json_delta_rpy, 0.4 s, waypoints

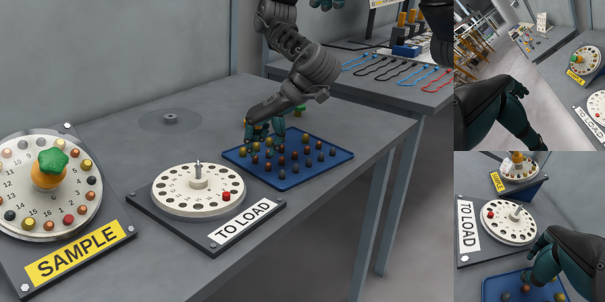R 377 -117 73, 1 0 -100, 67 -74 1, 14, tips 15 27 124, 15 68 126, 6 43 73, -10 40 66. L 499 94 436, 0 0 -100, -100 0 0, 96, tips 15 12 123, 21 -106 124, 4 -106 125, -13 -107 122. Base. Camera 1038 378 507, -65 -60 -47, -68 73 1

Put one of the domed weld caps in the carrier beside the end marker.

{"right": {"position": {"x": -38.0, "y": -8.8, "z": -21.5}, "rotation": {"roll": 0.2, "pitch": 0.5, "yaw": 2.2}, "grip": 0.14, "thumb": {"thumb_x": 0.1, "thumb_y": 0.1, "thumb_z": 0.0}, "index": {"index_x": -0.2, "index_y": 0.1, "index_z": -0.1}, "middle": {"middle_x": -0.1, "middle_y": 0.2, "middle_z": 0.0}, "ring": {"ring_x": 0.0, "ring_y": 0.0, "ring_z": 0.1}}, "left": {"position": {"x": -0.1, "y": -0.1, "z": -0.3}}}
